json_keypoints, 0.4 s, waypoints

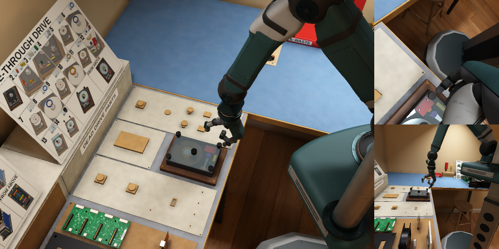R 376 281 97, 35 50 -80, -45 -65 -61, 39, tips 16 12 118, 15 88 125, 7 44 74. Base. Camera -339 606 1145, 59 -19 -79, -31 -95 0
{"arm": {"points": [333.9, 221.8, 192.0, 389.0, 300.5, 114.3, 362.3, 262.2, 78.7], "thumb": [16.2, 12.1, 117.8], "index": [14.5, 88.3, 125.2], "middle": [6.5, 43.5, 74.1]}, "base": [0.0, 0.0, 0.000]}

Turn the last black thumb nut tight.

{"arm": {"points": [363.8, 201.8, 187.6, 377.5, 296.8, 111.8, 376.3, 260.8, 81.2], "thumb": [17.0, 24.1, 106.1], "index": [14.5, 89.3, 125.0], "middle": [6.6, 43.3, 72.6]}}
